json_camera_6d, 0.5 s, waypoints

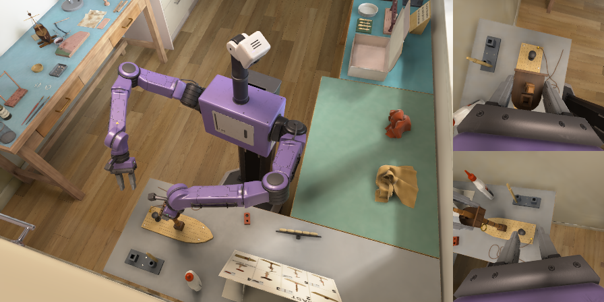R -410 147 1221, 8 92 39, -100 7 5, 38. L -238 243 1208, -35 40 85, 29 -81 50, 60. Base. Camera 1380, -7 -53 -85
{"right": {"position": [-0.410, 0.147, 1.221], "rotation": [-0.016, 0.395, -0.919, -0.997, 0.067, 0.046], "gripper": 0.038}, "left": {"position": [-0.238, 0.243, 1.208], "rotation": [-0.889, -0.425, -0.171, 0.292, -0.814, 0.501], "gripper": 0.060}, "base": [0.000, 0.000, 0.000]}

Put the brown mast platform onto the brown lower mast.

{"right": {"position": [-0.410, 0.147, 1.221], "rotation": [-0.016, 0.395, -0.919, -0.997, 0.067, 0.046], "gripper": 0.038}, "left": {"position": [-0.238, 0.247, 1.215], "rotation": [-0.889, -0.424, -0.171, 0.292, -0.814, 0.502], "gripper": 0.045}, "base": [0.000, 0.000, 0.000]}
